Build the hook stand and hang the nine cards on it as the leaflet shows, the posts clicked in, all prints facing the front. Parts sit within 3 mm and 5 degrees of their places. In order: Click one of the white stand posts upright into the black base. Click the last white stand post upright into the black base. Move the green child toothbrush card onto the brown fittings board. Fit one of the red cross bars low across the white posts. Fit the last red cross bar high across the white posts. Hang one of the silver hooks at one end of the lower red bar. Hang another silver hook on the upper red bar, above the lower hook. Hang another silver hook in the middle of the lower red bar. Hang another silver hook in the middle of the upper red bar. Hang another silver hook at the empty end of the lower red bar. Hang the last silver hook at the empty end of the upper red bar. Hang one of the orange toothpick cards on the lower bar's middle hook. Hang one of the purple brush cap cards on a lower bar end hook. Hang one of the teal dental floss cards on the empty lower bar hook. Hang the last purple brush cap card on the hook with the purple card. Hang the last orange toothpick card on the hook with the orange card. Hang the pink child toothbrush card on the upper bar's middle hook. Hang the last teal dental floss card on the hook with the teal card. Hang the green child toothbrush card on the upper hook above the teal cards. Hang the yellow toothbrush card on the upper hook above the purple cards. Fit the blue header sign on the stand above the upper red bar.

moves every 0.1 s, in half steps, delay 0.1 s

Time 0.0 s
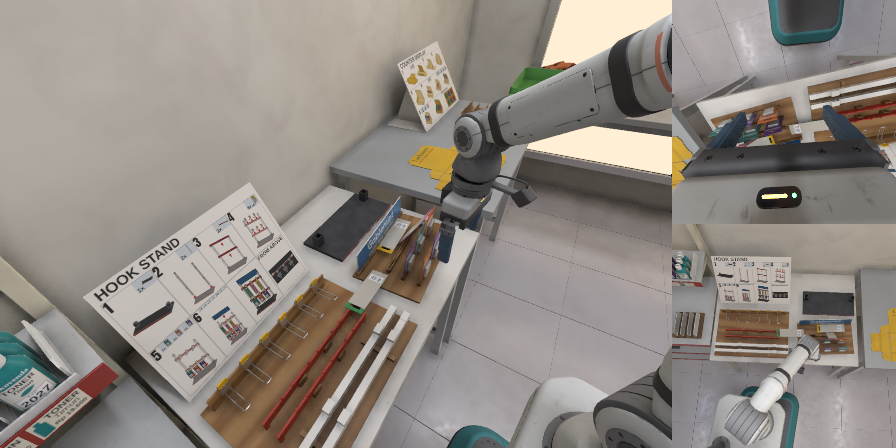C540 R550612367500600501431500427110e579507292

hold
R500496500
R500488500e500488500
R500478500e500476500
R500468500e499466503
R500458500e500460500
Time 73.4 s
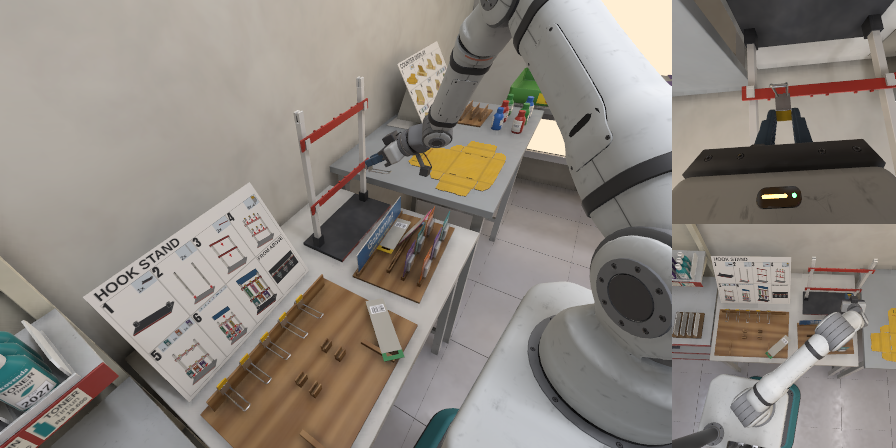C540 R514615467433557548442500419021e559511382

R465510527
R475508516
R488504508
hold
hold
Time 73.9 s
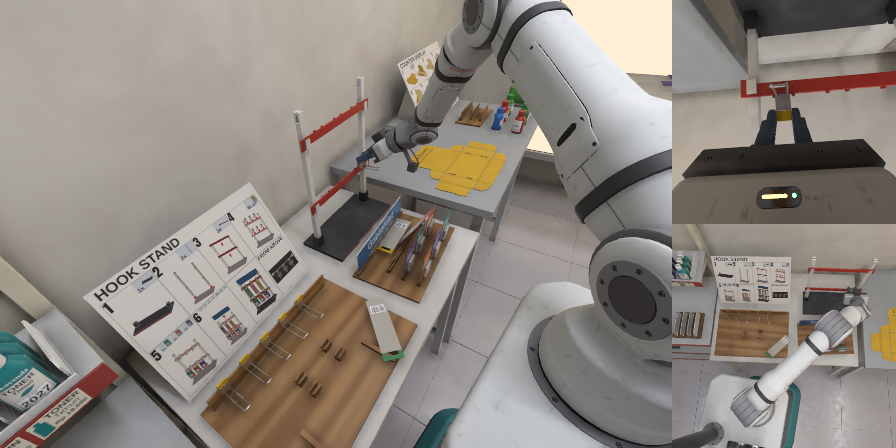C540 R507617473433557548442500419021e556515384

hold
R494502502
R491506504
R488508508501502502500
R490506507
R493506504
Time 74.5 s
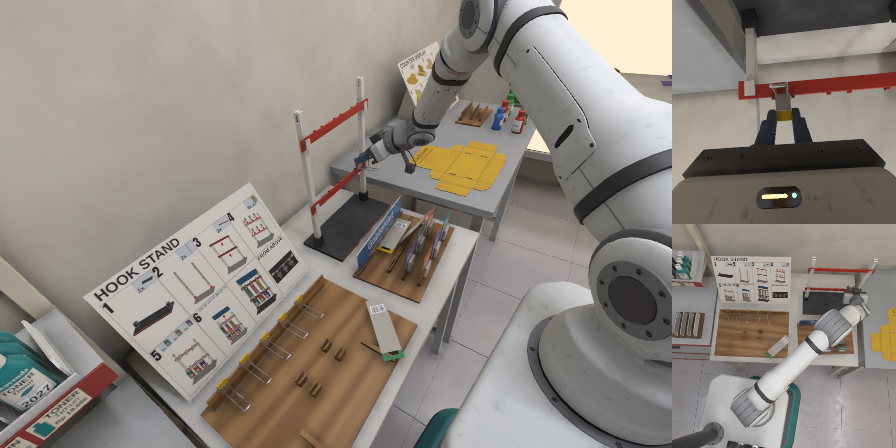C540 R505619474433556549441500419021e555517384

R497508499
R499510498
R500512500
R500512500
R500510500
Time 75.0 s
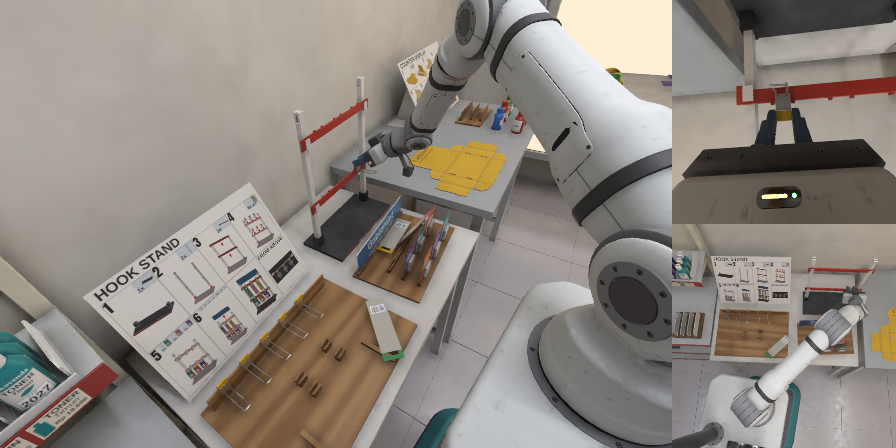C540 R505621474433556549441500419021e555519385

R500506500
hold
hold
R502504499
R502506499500500500517
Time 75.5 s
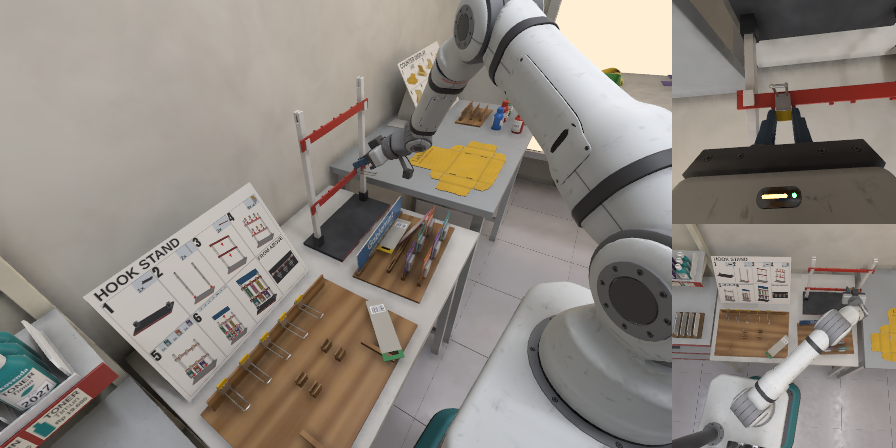C540 R505623474433556549441500419021e555520386

hold
R500502500
hold
R500500500
hold
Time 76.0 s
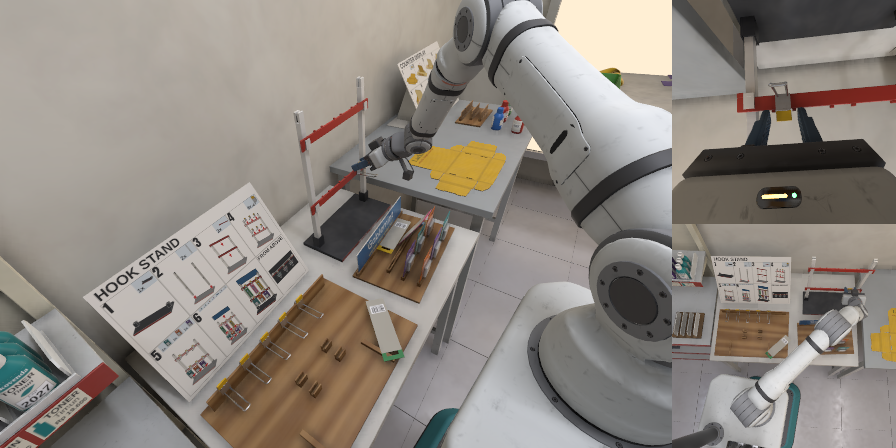C540 R505623474433556549441500419038e555521386

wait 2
R507494496
R516488487
R531482478
R540482467
R531492449
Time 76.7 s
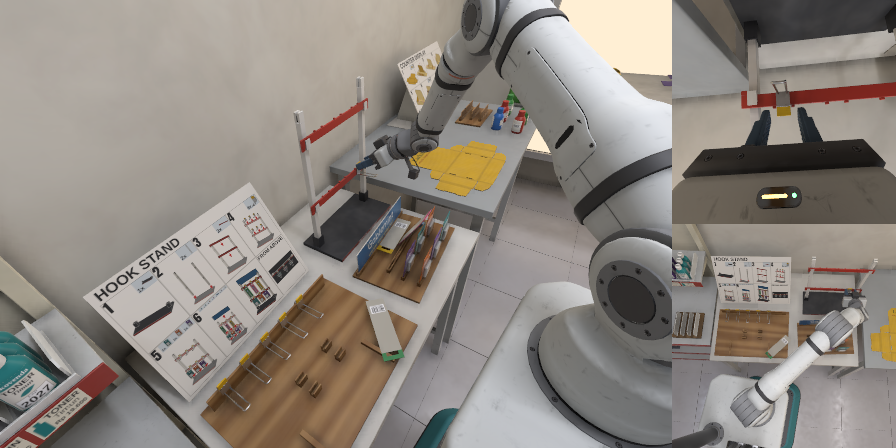C540 R510621471433556549441500419038e557517385

R512502430
R489512414
R476514404
R466514400
R463514400
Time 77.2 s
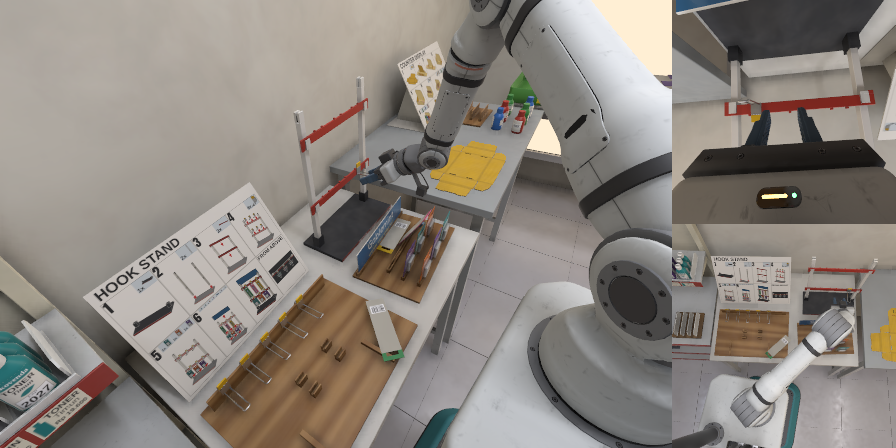C540 R509623449433556549441500419038e556508380

R461516399
R460516402500498500500
R458514403
R457514404
R457516404
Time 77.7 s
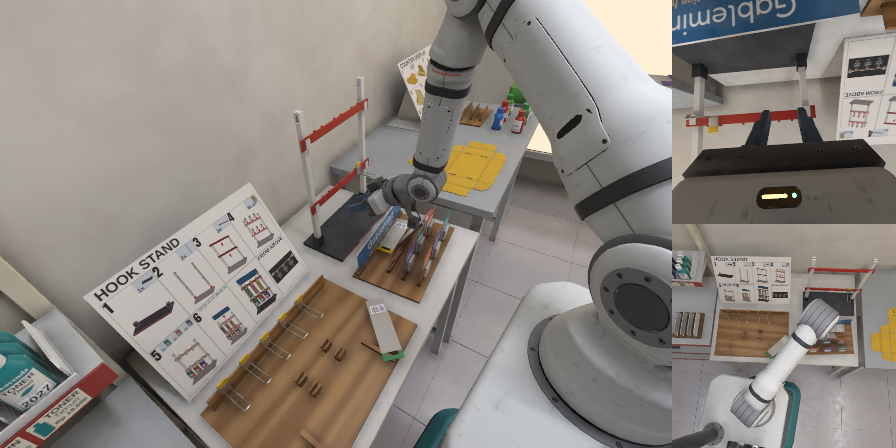C540 R499627423433556549441500419038e546504375

R455516405
R455516405
R455518405
R454520408501498502500
R455520412
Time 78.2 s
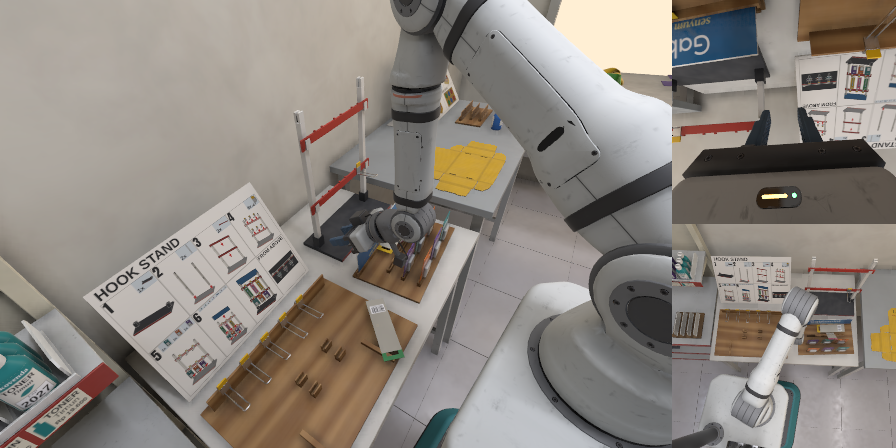C540 R487632397433556549441500419038e529506370

R456524414
R454526415
R455532420
R455536427
R457542442
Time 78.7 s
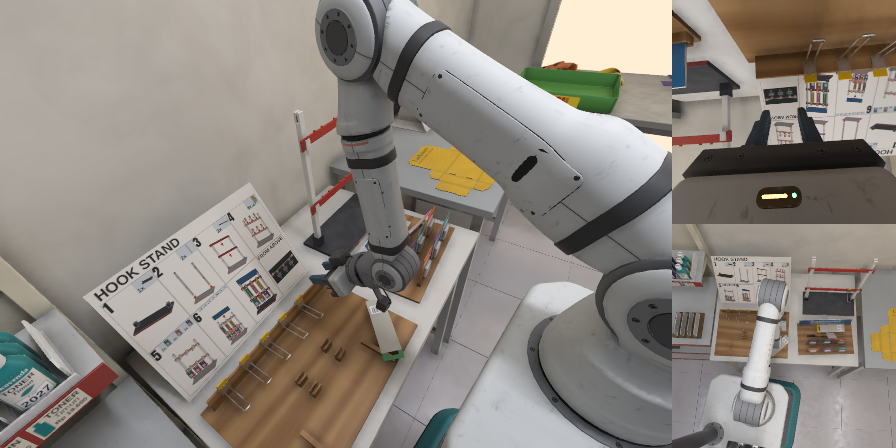C540 R475639374432556548442500419038e506514359

R463546457501500502500
R474538479
R486526493
R494512502
R498504501
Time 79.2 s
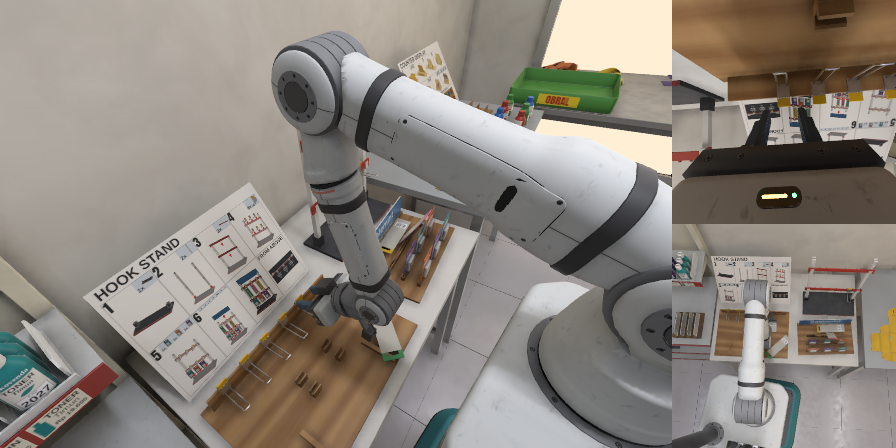C540 R467648367432555549442500419038e492526350

hold
hold
R495504503
R488510508500498500500
R482520512
R479524516
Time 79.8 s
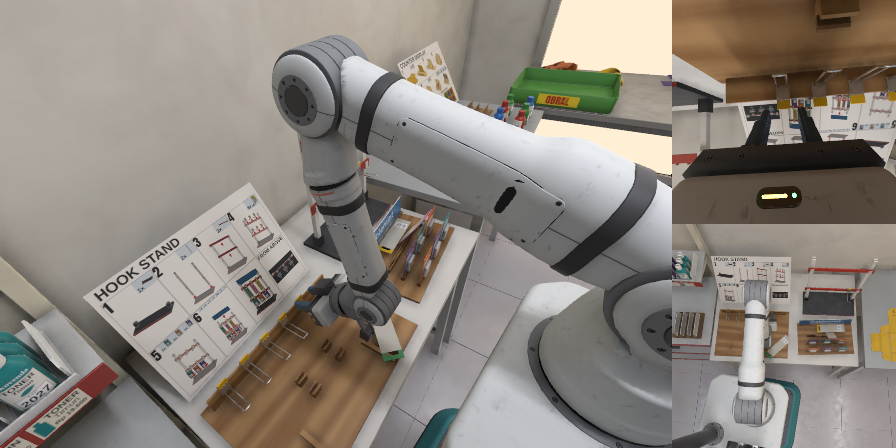C540 R466650368432555548442500418038e492527350

R481520515498500501500
R486514511
hold
R498502501
hold
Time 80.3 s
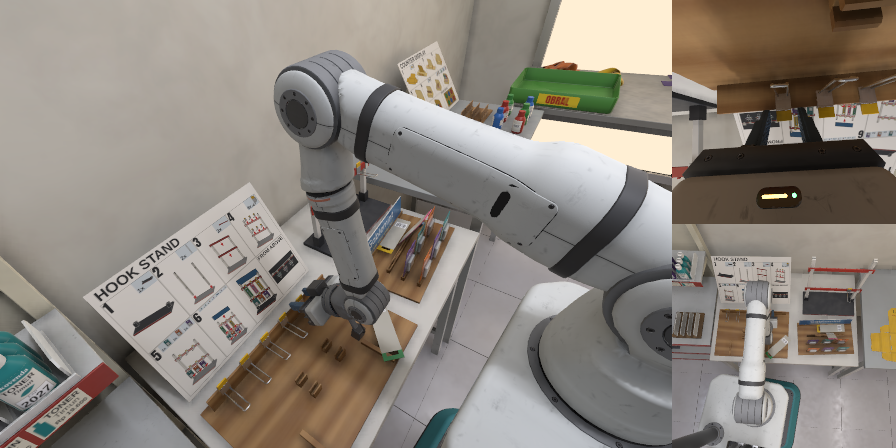C540 R462654371431555548443499418038e491531351

R500498500500500500496
R500498500
R500500500500500500496
R500500500500500500496
R500500500500500500496
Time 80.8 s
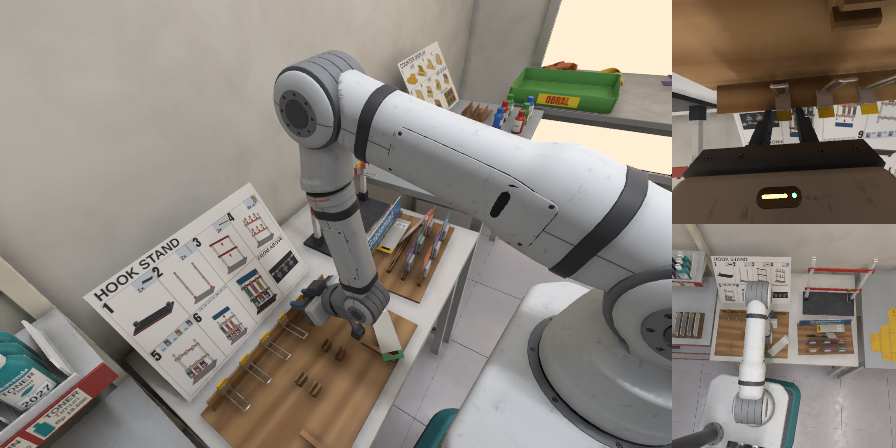C540 R462654371431555548443499418030e491531351

R502498499500500500496
R502500499500500500496
R500500500500500500496
R500500500500500500496
R500498500500500500496
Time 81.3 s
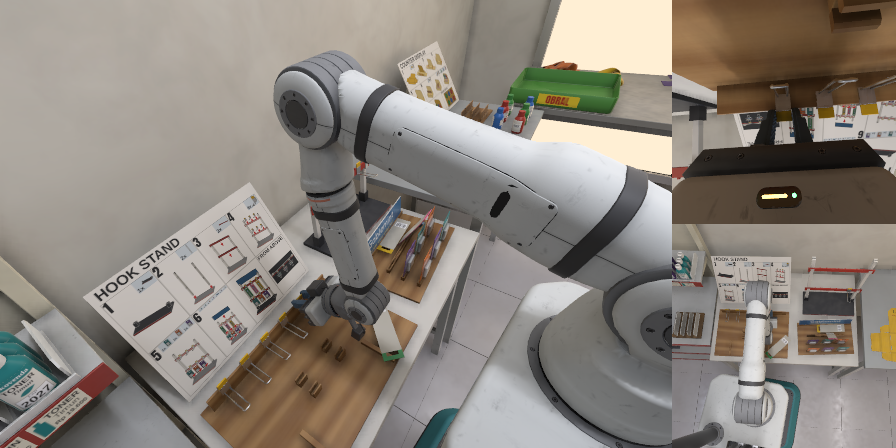C540 R462655371431555548443499418022e491531351

hold
R500500500500500500496
R500500500500500500505
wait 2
R500488500
R500476500
R503458498
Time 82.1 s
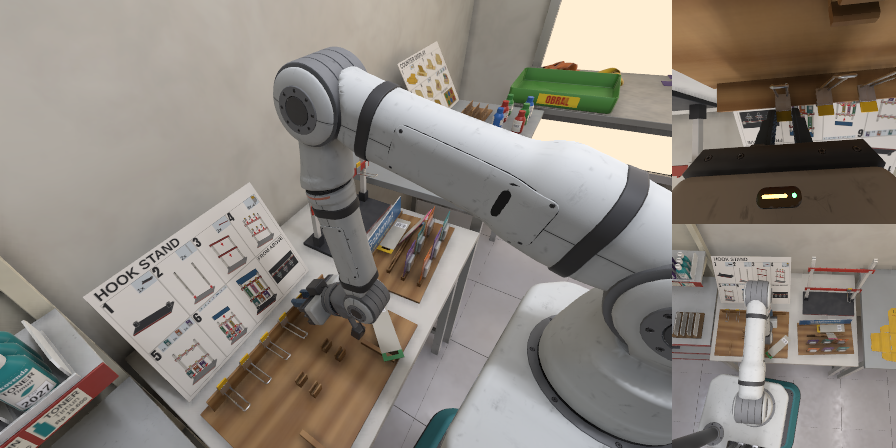C540 R462653371431555548443499418021e491530351

R507442500
R518430517
R530422535499500498500
R538422551
R543426563
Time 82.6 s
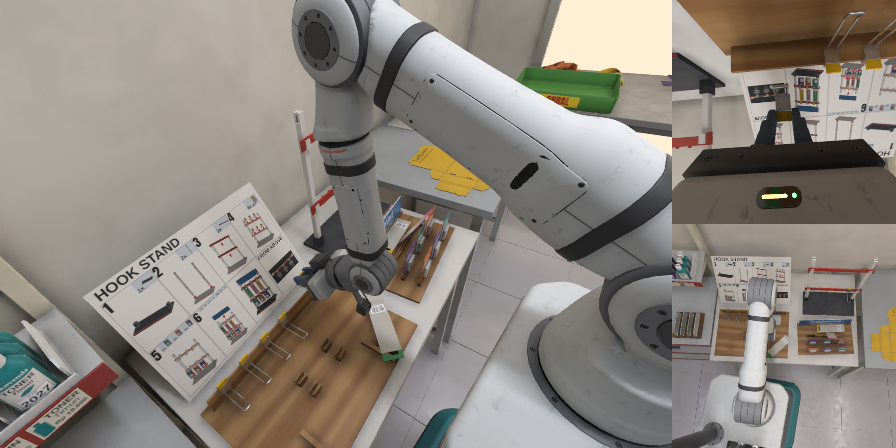C540 R466635376432556547443499418021e500513352

R543430570
R544432572
R545434573
R546436575
R546438578
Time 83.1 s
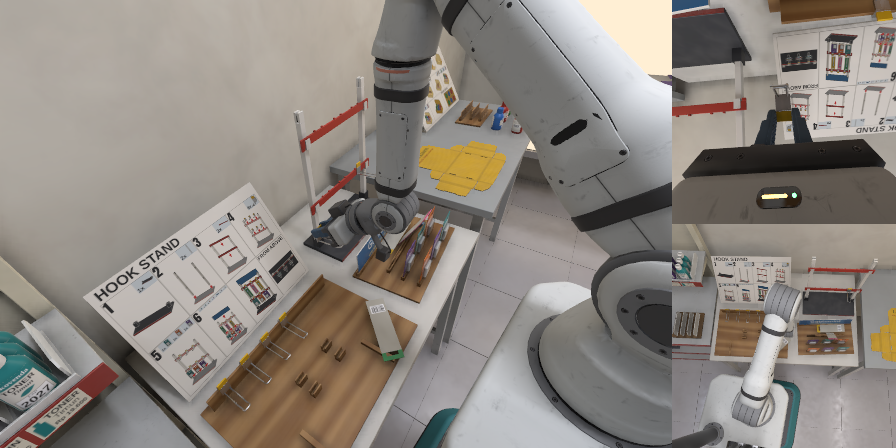C540 R479617395432556547443499418021e523494357

R546438578
R546440578
R546440578499500498500
R544440579
R545442580
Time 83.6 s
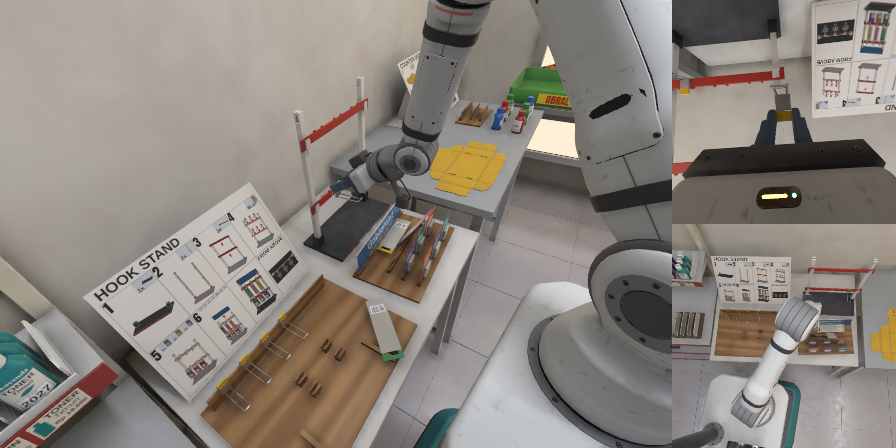C540 R491601416432556547443499418021e543483356

R545444580
R545442580
R544442579502502499500
R544442579
R541442581
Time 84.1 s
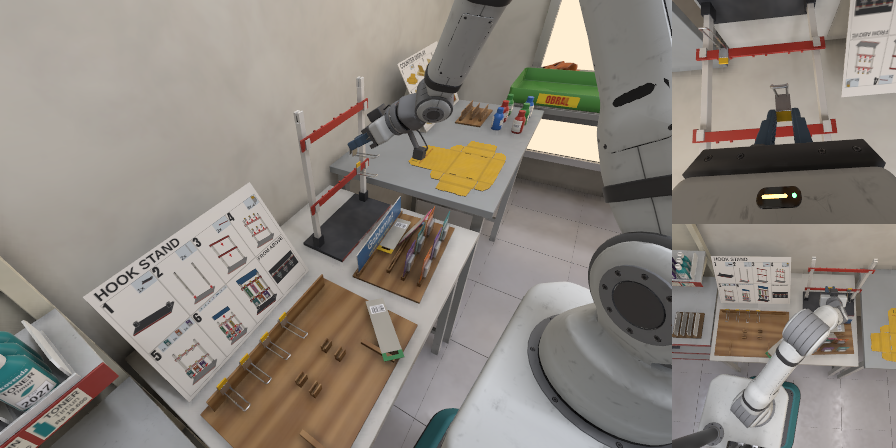C540 R503585437433557547443500418021e554479355

R540444584
R538444585
R536446584500500500500
R527452578
R512464571
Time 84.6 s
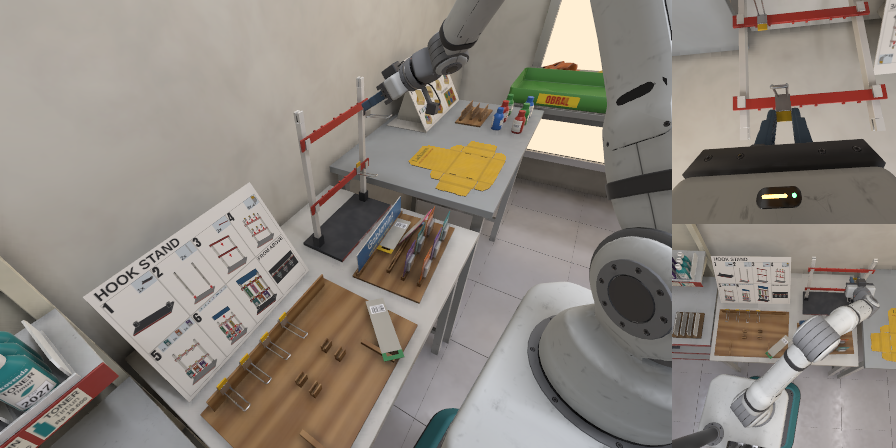C540 R513570460433557547443500418021e561480358

R489484557
R470504541
R465510527
R475508516
R489504505
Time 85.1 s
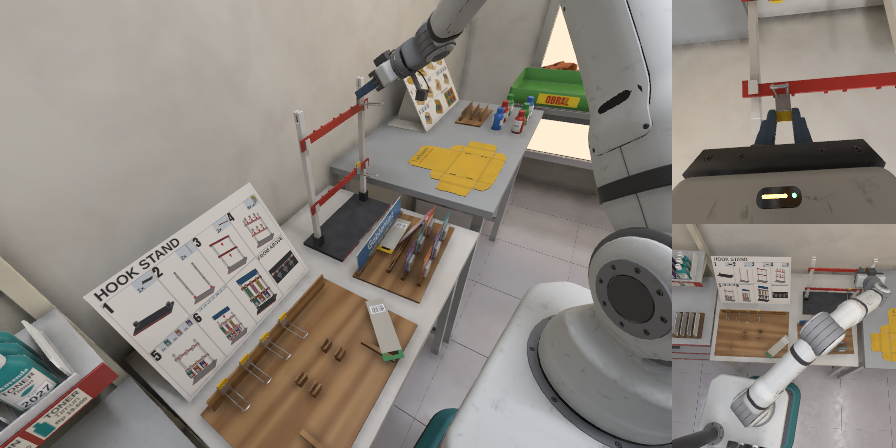C540 R508568472433557547443500418021e560487365

hold
R500500500
hold
hold
R498502501
R495504503
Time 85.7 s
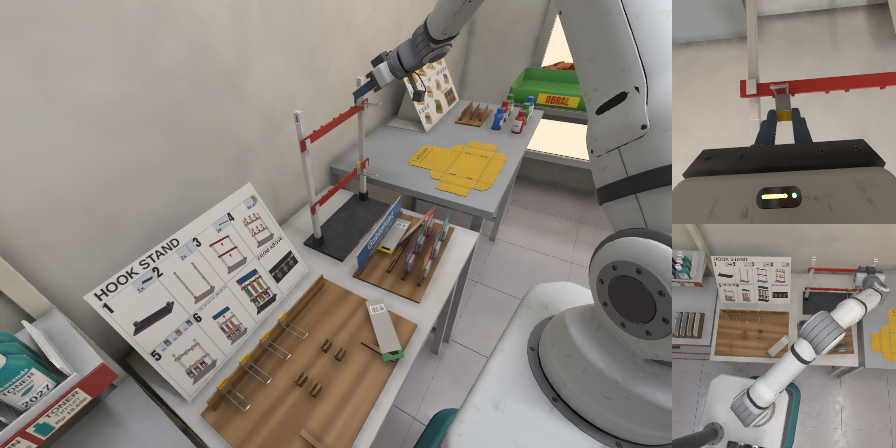C540 R507569473433557547443500418021e559488366

R492506505
R492506505
R493504504
R492504503
R496506501
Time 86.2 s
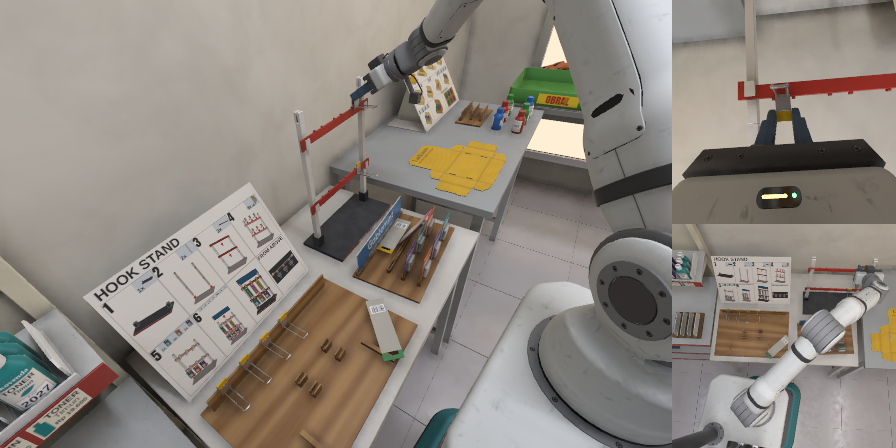C540 R505570474433557547443500418021e558490367

R498508501
R500510500
R500512500
R500512500
R500510500
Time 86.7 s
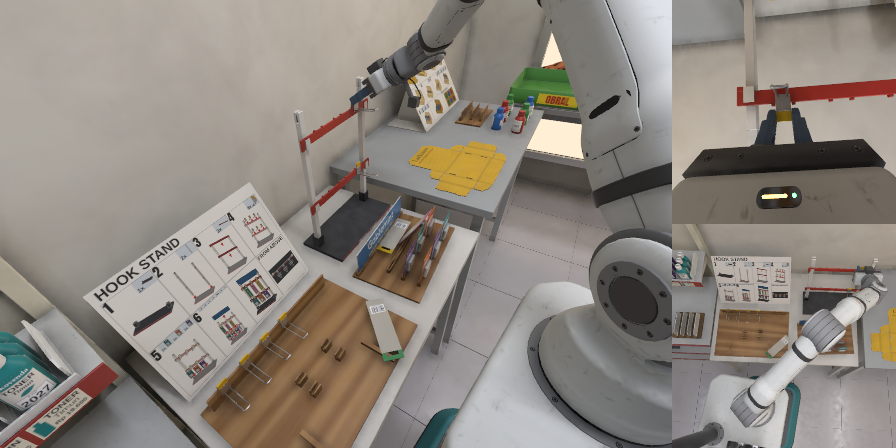C540 R505573474433557547443500418021e557491368

R500506500
hold
hold
R502504499
R501506497498500501517
R500506500
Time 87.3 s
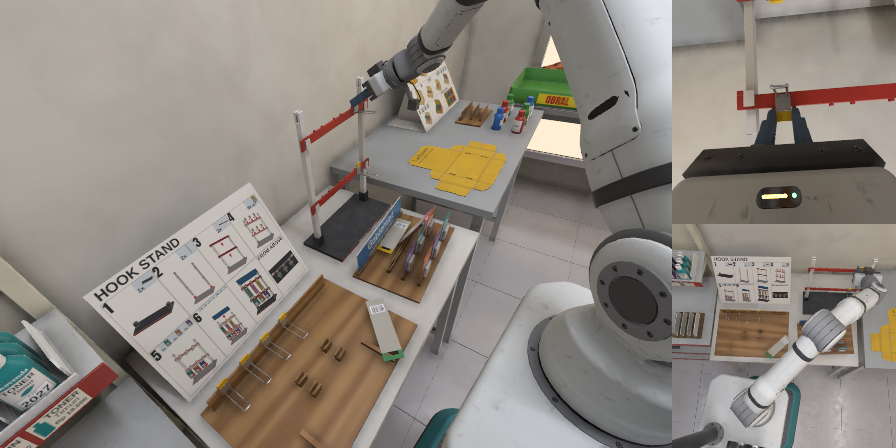C540 R505574474433557547443500418021e557492369

R500500500
hold
hold
R500500500
hold
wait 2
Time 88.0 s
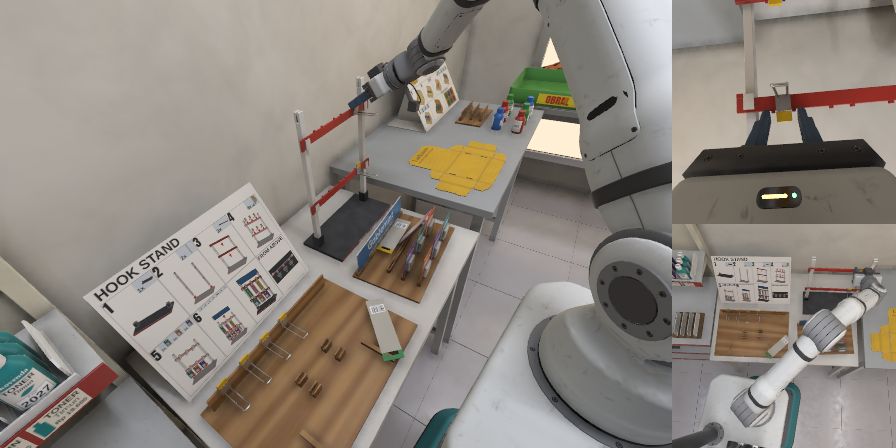C540 R505575474432557547443499418038e557492369

R508492495
R518486488
R532482477
R541488464
R529504445
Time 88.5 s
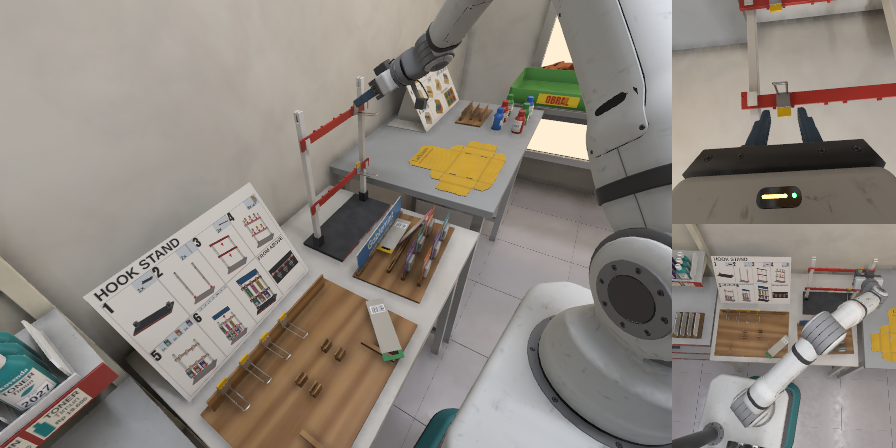C540 R510572470432557547443499418038e559489367

R505526427
R484542413
R472548406
R467550405
R463550407
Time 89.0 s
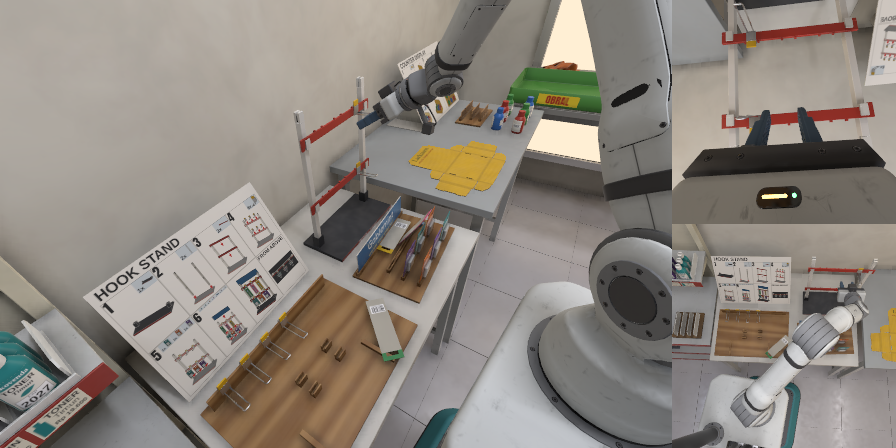C540 R509581449432557547442499418038e559481359

R459550407
R459552407500500500500
R459550407
R460550409
R458550410
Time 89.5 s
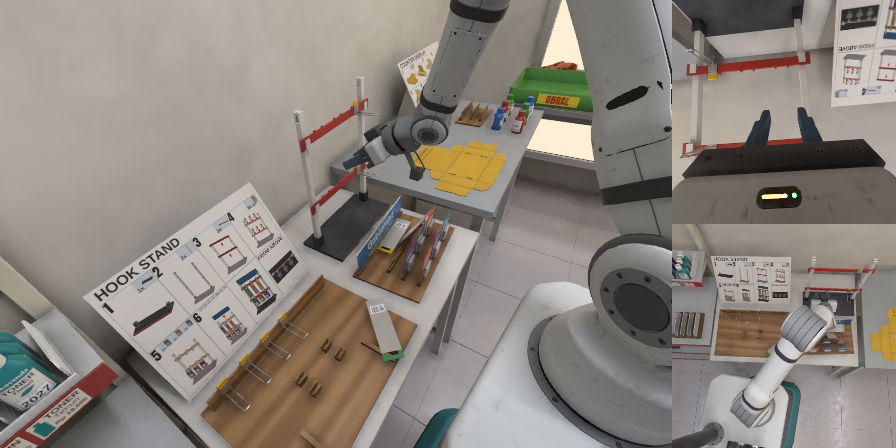C540 R498595424433557548442499419038e551480355

R456552410
R456550410
R457550411
R458550413501500502500
R456552414
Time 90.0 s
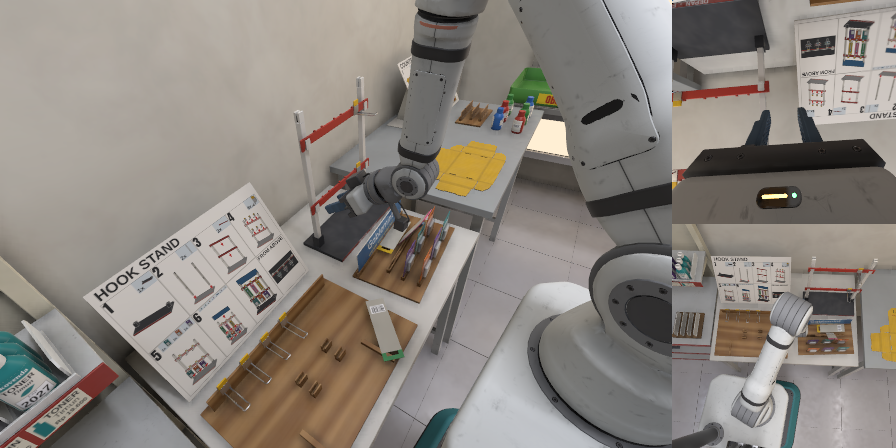C540 R485610397433556548442500419038e533486355

R456552414
R457552416
R457552419
R458554420
R457556423503498501500
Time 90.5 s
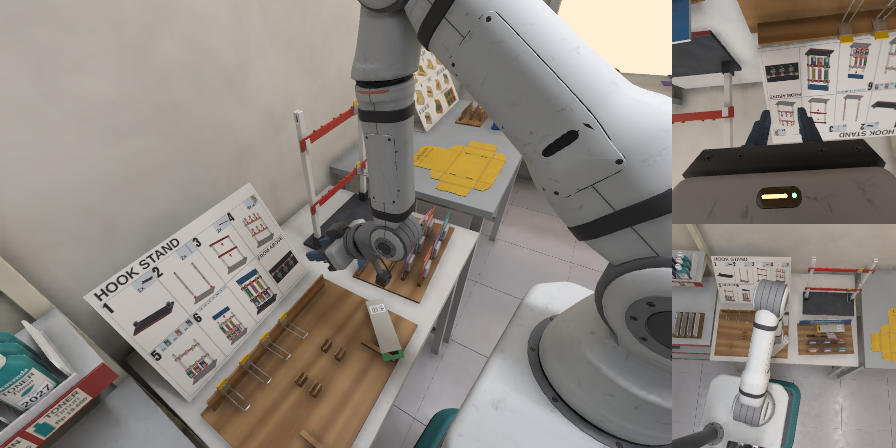C540 R475623377432556548442500419038e515497353

R456558426
R457560430
R459562436
R462562449
R466560462
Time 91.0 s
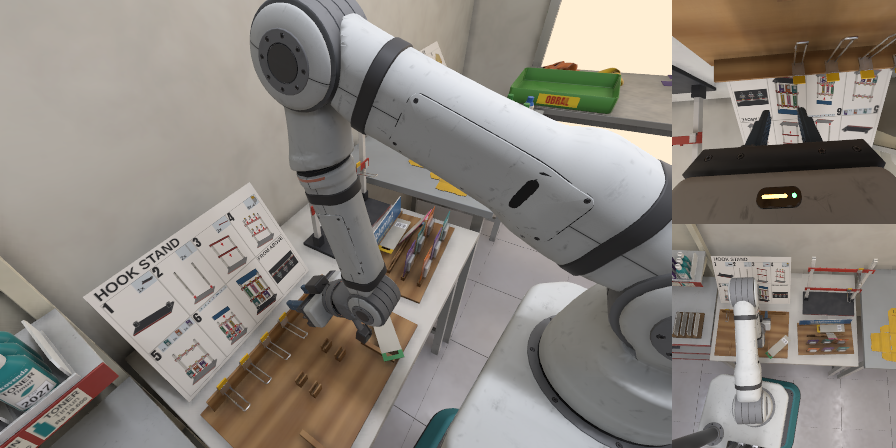C540 R463640358432555548442500418038e491515340

R475546480
R486530493501500502500
R494514499
hold
hold
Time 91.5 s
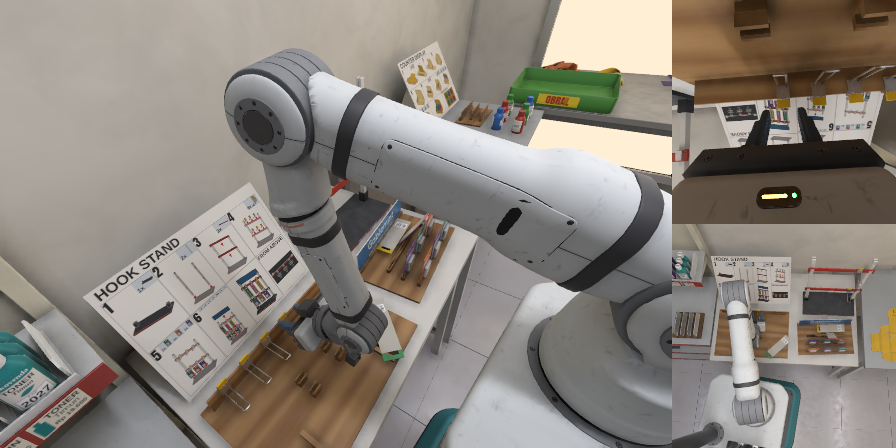C540 R458649354431554549442500418038e482526334

hold
hold
R495504503
R489510509497500499500
R481518515
R478522517
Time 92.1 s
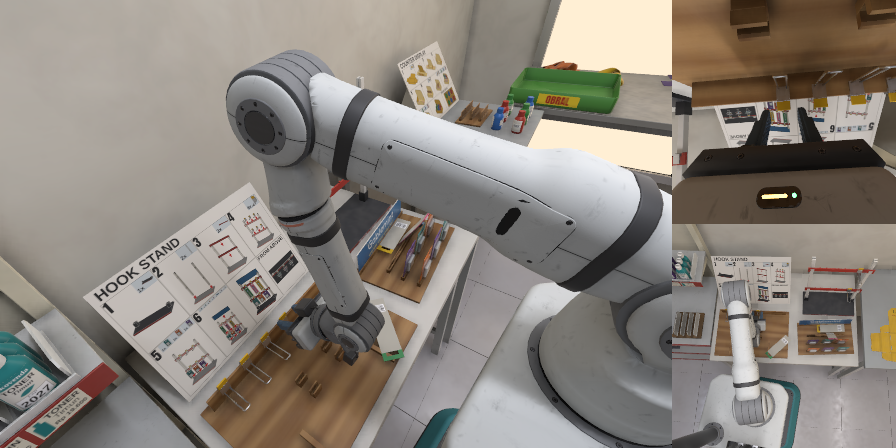C540 R457650356432555548442499418038e483527335

R481522515
R485514510
R493506504
hold
hold
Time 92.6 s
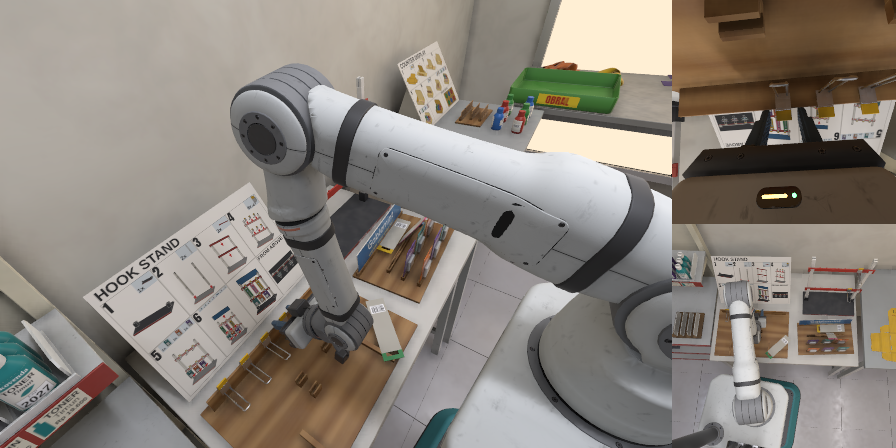C540 R453654358432555548442499418038e482530336

R500500500500500500496
hold
R500500500500500500496
R500498500500500500496
hold
R500500500500500500496
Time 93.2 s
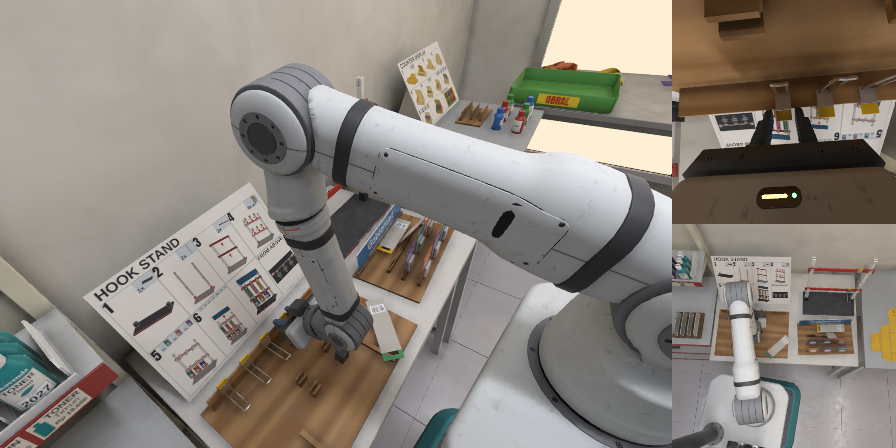C540 R453654358432555548442499418030e482530336

hold
R502500499500500500496
hold
R500500500500500500496
hold
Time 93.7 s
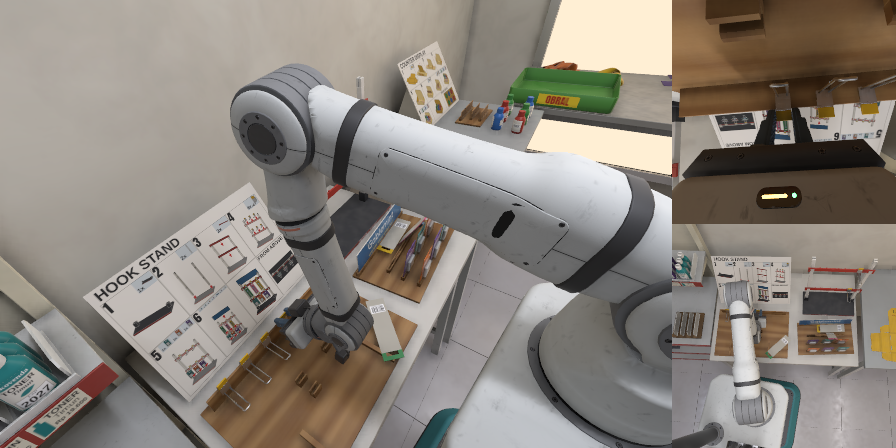C540 R453654358432555548442499418022e482530336

R500500500500500500496
R500500500500500500505
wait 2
R500490500
R500476500
R503458501
R507444503
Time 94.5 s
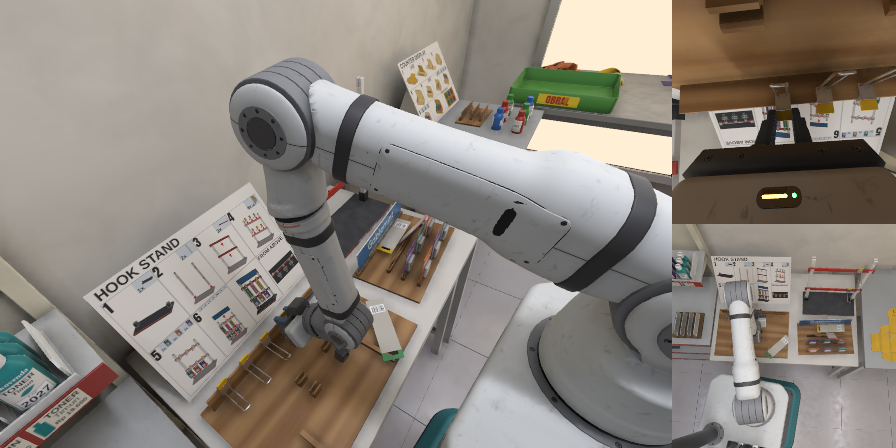C540 R453652358432555548442499418021e483528336

R518438517
R531440537
R544446560499500498500
R550452577
R553460585
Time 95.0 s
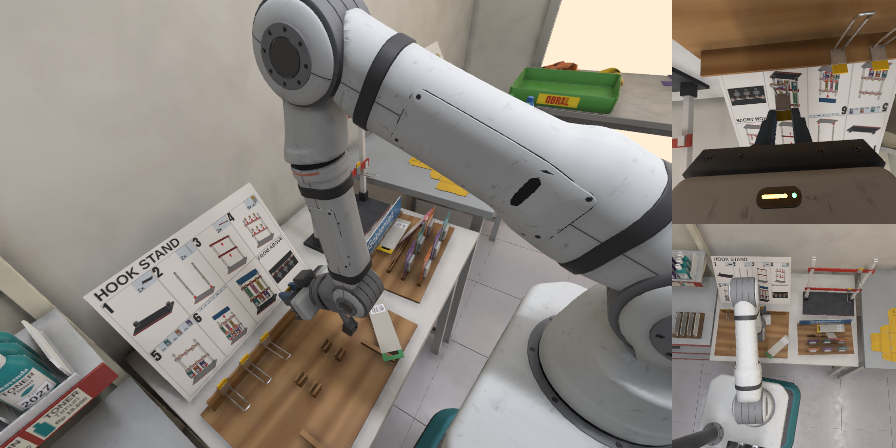C540 R461636368432556548442500418021e498509346

R552466588
R552470588
R552472588
R553474589
R552476590499500498500
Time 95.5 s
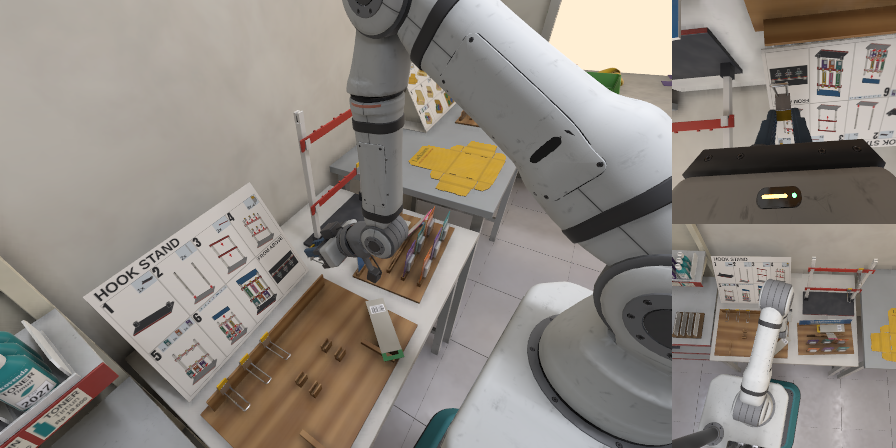C540 R474628389432556548442500418021e516502359

R552476590
R552478590
R552478590
R550478592
R548478593
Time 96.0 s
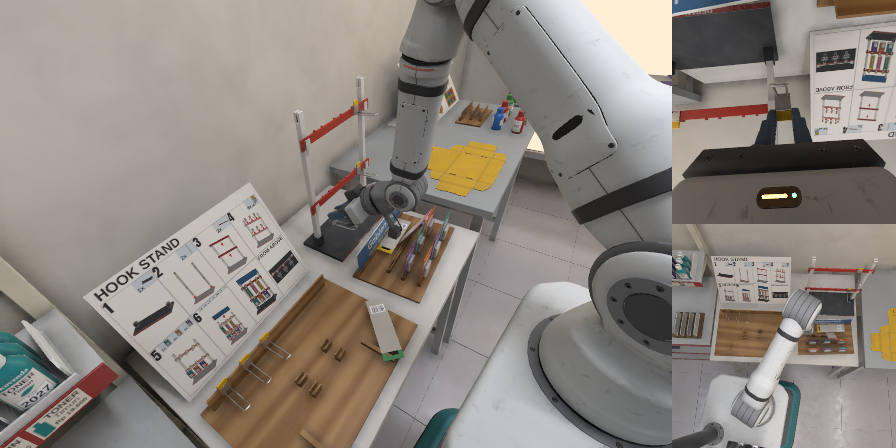C540 R488622414433557547443500418021e536498368

R548480593
R545480595
R540482595
R529486589499502498500
R515492578
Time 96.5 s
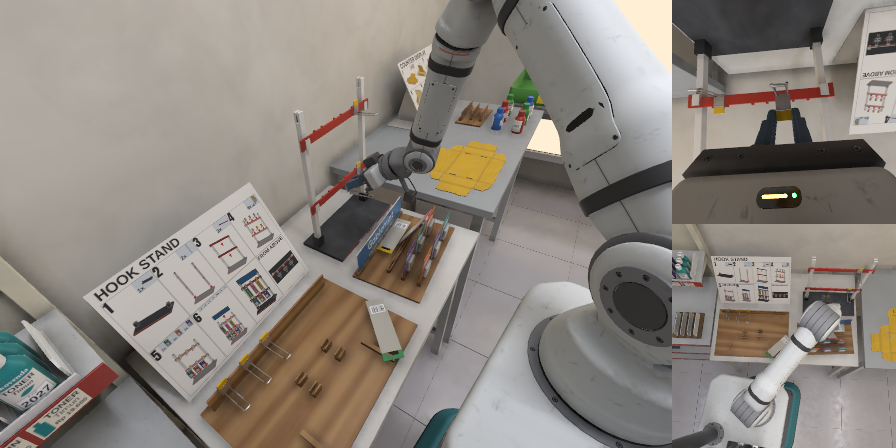C540 R501616442433557547443500418021e551500374

R489500560
R468510540
R466510525
R477508515
R488502508
